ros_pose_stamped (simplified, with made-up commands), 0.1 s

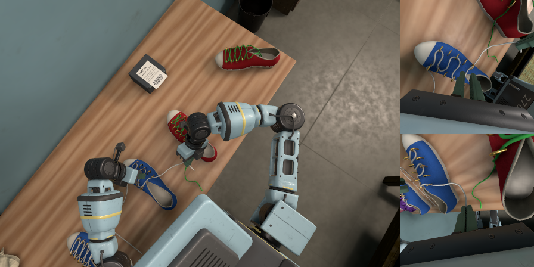R 429 -227 125, -15 52 -84, -26 -84 -48, 1. L 543 -82 134, -37 -19 -91, -87 -28 41, 12. Base. Camera 350 -181 1175, 10 -16 -98, -80 -60 1
right_pose: {position: {x: 0.4293, y: -0.2273, z: 0.1250}, orientation: {x: -0.953, y: 0.107, z: 0.107, w: 0.262}}
right_gripper: {position: 0.0008}
left_pose: {position: {x: 0.5429, y: -0.0822, z: 0.1342}, orientation: {x: 0.795, y: -0.568, z: -0.097, w: 0.189}}
left_gripper: {position: 0.0120}
base: {forward: 0.0000, left: 0.0000, turn_left: 0.000}

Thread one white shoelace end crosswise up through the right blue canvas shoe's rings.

right_pose: {position: {x: 0.4293, y: -0.2272, z: 0.1251}, orientation: {x: -0.953, y: 0.107, z: 0.107, w: 0.262}}
right_gripper: {position: 0.0000}
left_pose: {position: {x: 0.5447, y: -0.0794, z: 0.1321}, orientation: {x: 0.791, y: -0.573, z: -0.091, w: 0.196}}
base: {forward: 0.0000, left: 0.0001, turn_left: 0.000}
